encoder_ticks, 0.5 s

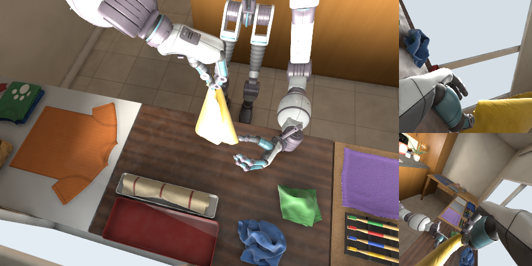R joints 138 35 -87 86 135 -68 -39, 714 12 1310, -1 18 -98, 0 98 18, 0, tips 20 53 153, 31 66 156, 6 61 155. L joints 34 13 -1 99 114 -41 16, 726 119 957, 8 -92 38, -100 -8 0, 50, tips 22 -23 153, 30 -93 155, 6 -93 154. Torso joints 435. Base. Camera 1101 119 1812, -42 -17 -89, -26 96 -7
3614,2451,1060,3028,3579,1279,1609,0,20,53,153,31,66,156,6,61,155,2430,2200,2035,3173,3349,1580,2230,50,22,-23,153,30,-93,155,6,-93,154,435,0,0,2048

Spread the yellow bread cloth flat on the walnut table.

3645,2432,1072,2982,3598,1239,1616,0,25,82,140,29,43,145,7,50,149,2443,2233,2026,3214,3326,1612,2300,50,22,-22,153,30,-93,155,6,-93,155,435,0,0,2048
